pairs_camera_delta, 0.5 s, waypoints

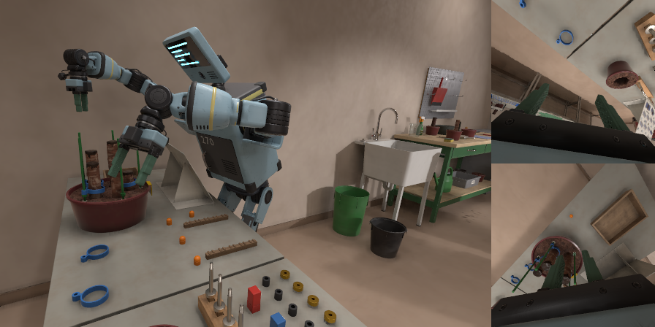R -710 -238 1169, -4 97 25, 1 -25 97, 34. L -289 30 655, -32 91 -25, 87 18 -45, 88. Base. Camera 1301, 4 -97 -25

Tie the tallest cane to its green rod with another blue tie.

R: position x=-1 y=+1 z=+0 rotation rx=+0.0 ry=+0.0 rz=+0.0 | L: position x=-74 y=+180 z=+24 rotation rx=-5.3 ry=+19.9 rz=+7.4 | base forward=+0 left=+0 turn_left=+0.0
